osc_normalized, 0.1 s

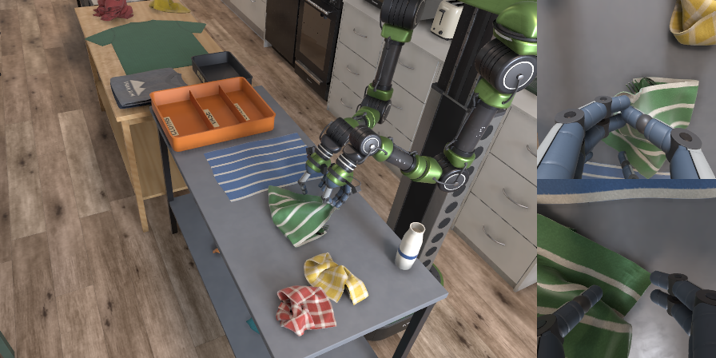R 468 -21 57, 0 0 -100, -100 -1 0, 53, tips 0 -36 145, 12 34 147, -12 34 147. L 489 128 126, 0 0 -100, 100 8 0, 0, tips 0 3 141, 12 -5 144, -12 -6 144. Base. Camera 1150 924 1083, -35 -67 -65, -90 42 5

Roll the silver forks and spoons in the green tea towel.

[0.012, 0.000, -0.025, 0.000, 0.000, -0.069, 0.31, 0.000, 0.052, -0.007, 0.000, -0.031, -0.006, 0.000, -0.031, -0.006, 0.000, 0.000, 0.000, 0.000, 0.000, 0.000, 1.00, 0.000, 0.000, 0.000, 0.000, 0.000, 0.000, 0.000, 0.000, 0.000, 0.000, 0.000, 0.000]
